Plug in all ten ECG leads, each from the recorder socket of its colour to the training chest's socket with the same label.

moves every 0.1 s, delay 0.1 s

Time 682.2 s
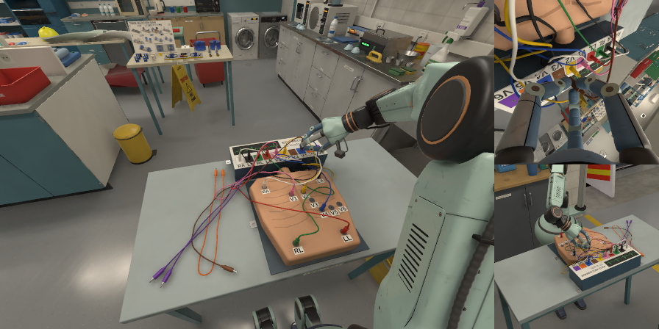C546 R554607382435571528437429532010t500482647i511501645m489501646e565525292 E487546

R493514514501500502500
R494510509
R496506506
R498504504
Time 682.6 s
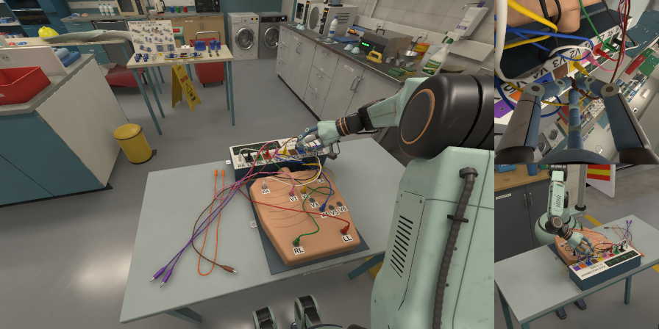C546 R552613388431567529440426529010t500482647i511501645m489501646e567531299 E487546

hold
hold
hold
hold
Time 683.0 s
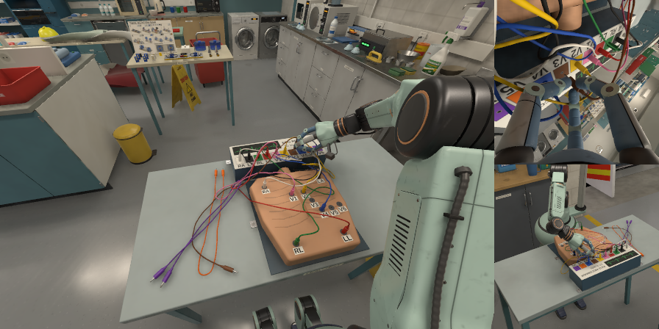C546 R551614390431567529440426529010t500482647i511501645m489501646e567532300 E487546

hold
R500501500
R500503500499501501500
R501503500
R501503500
R500502501
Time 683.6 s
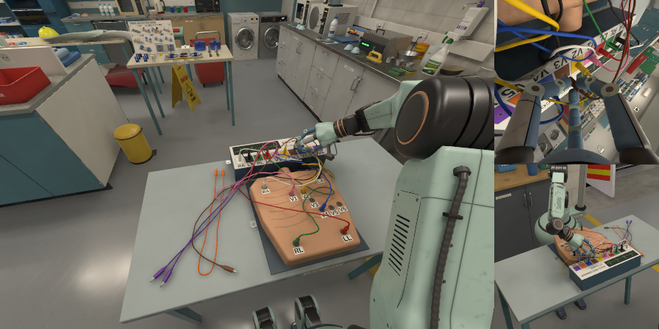C546 R552615389431566529441425531010t500482647i511501645m489501646e567532300 E487546

R499502502
R498502503
R498503503
R498503503
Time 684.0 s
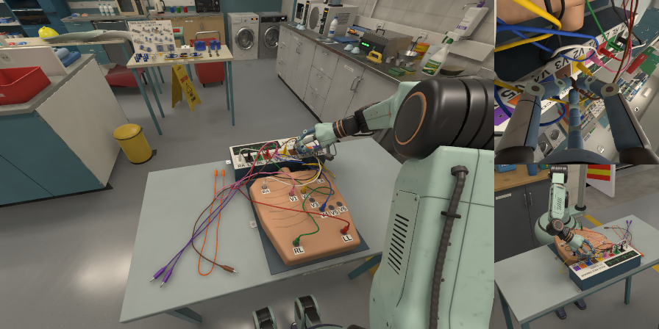C546 R551616390431566529441425531010t500482647i511501645m489501646e567533301 E487546

R498503502
R499503501
R500503500
R501504499
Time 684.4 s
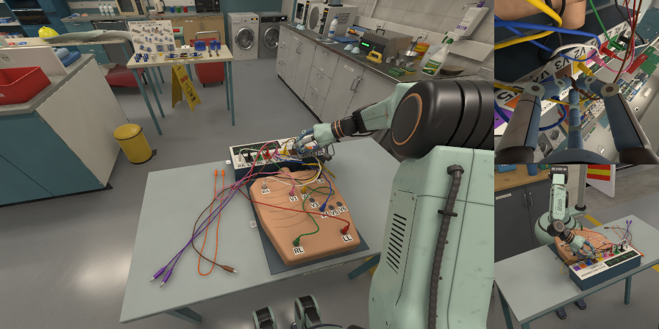C546 R551617391431566529441425531010t500482647i511501645m489501646e567534302 E487546

R501505499
R501505500
R500505500
R500504500
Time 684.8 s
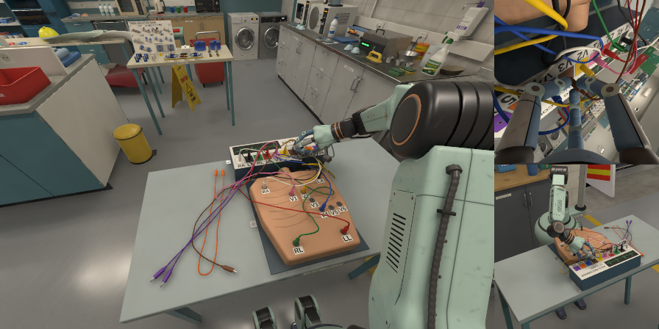C546 R551619391431566529441425531010t500482647i511502646m490502646e568534302 E487546

hold
hold
hold
hold
Rt500498500i507509501m492509501
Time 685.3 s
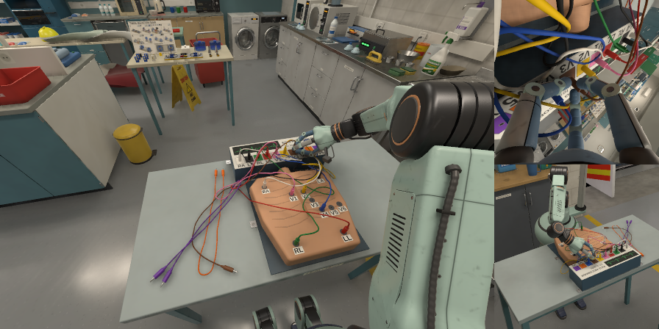C546 R551619391431566529441425531011t500482647i511502646m490503646e568534303 E487546

R499501500499499499500i509510501m491510501
R499499501498500495500i509510501m490510501
R498497501496500491500i505504501m492506501
R497497501495500487500i500499500
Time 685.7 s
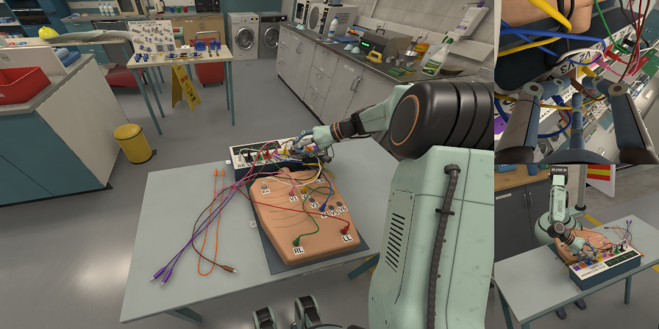C546 R551619391433569528439427532025t500480647i518511647m483511646e567534302 E487546

R497497501494499485500i498498500
R497496502494499485500t500504498i496497498m503497498
R497495502494500485500t500508497i492495496m509493496
R497496502494500484500t500511495i488493493m514490493
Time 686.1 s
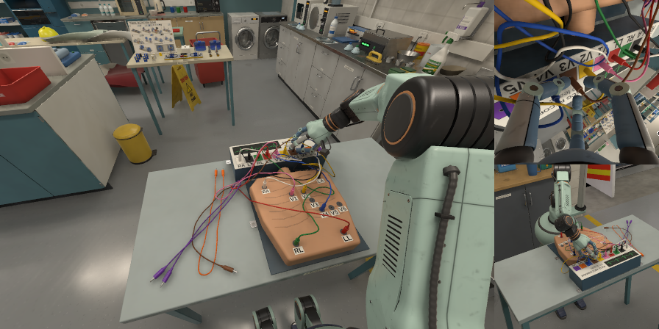C546 R550618391448583521425444536027t500481647i517510646m479513646e562532301 E487546

R497497501493499484500t500509496
R497497501493499484500t500493503i506503504m496502504
R497497502494500484500t500489505i510506506m492505506
R497496502494500484500t500489504m492505506
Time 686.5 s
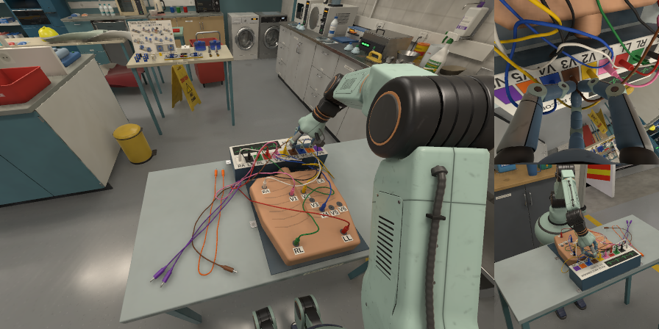C546 R550617391469594512414467540008t500489643i510506643m489506643e557532302 E487546

R497496501494499485500t500496501i503502501m497502501
R497497501494499487500t500500499
R498498501495500489500
R498499501497500491500t500501500i499500500
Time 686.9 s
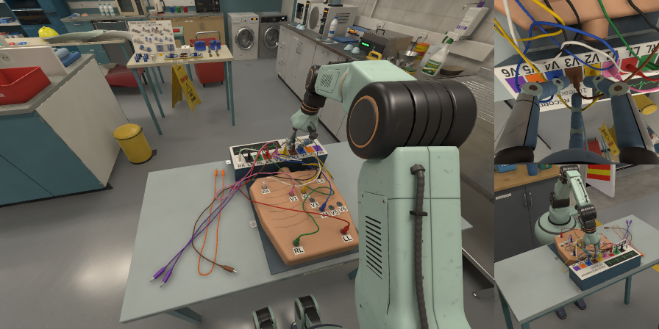C546 R549615392491600504409490541025t500480647i518510647m483510647e552535305 E487546

R499499501498500495500
hold
hold
hold
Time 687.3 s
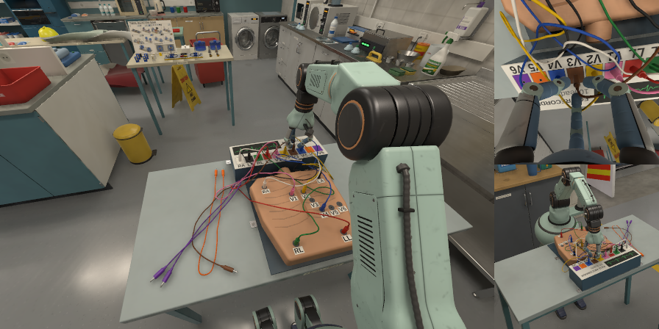C546 R549615392500600500409500542024t500480647i517510647m483510647e550537307 E487546

R500500501500499499500t500505500i495497500m504498500
R500501502
R500501502t500505500i495497500m504498500
Rt500505500i495497500m504497500
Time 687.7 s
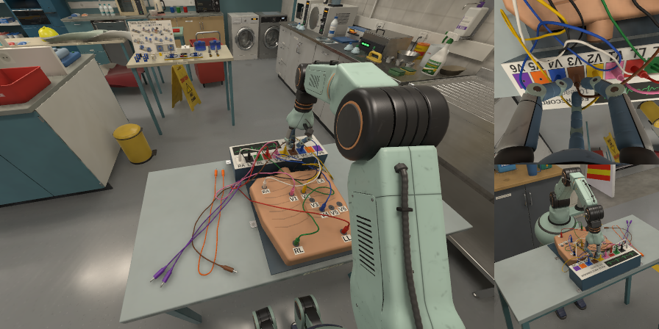C546 R549615393501600500409500541016t500485647i513508647m486508647e550538307 E487546

Rt500505500i495497500m504497500
Rt500505500i495497500m505497500
Rt500505500i494496499m505498500
R500501499t500501500i499499499m505498500
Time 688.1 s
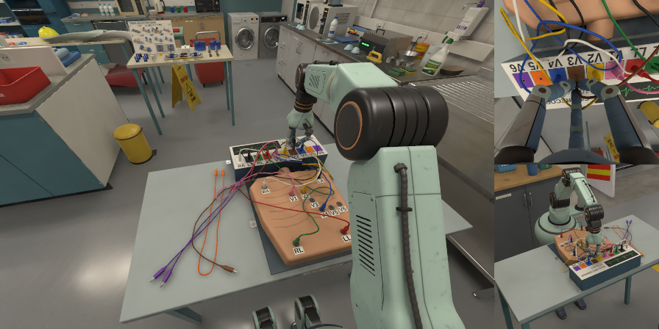C546 R549615393501600500409500541005t500490647i509506648m490505647e550538307 E487546

R501505499t500500499m505497500
R501509500t500506497i492495496m505497497
R501511500t500511495i487492493m510494493
R500513500t500508497i489494495m507496495
